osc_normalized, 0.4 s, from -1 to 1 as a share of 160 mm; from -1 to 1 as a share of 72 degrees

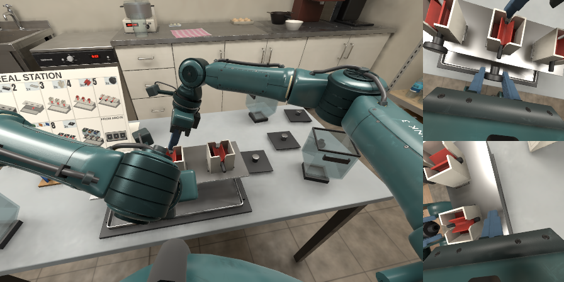R 491 27 137, -11 38 -92, 99 -5 -13, 0. L 337 35 143, 51 0 -86, 0 -100 0, 36. Base. Camera 112 -15 483, 73 -13 -67, -18 -98 0

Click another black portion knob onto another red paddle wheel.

[-0.018, 0.027, -0.024, -0.018, -0.008, 0.027, 1.00, 0.003, -0.001, -0.001, 0.003, 0.005, 0.004, 1.00, 0.000, 0.000, 0.000]
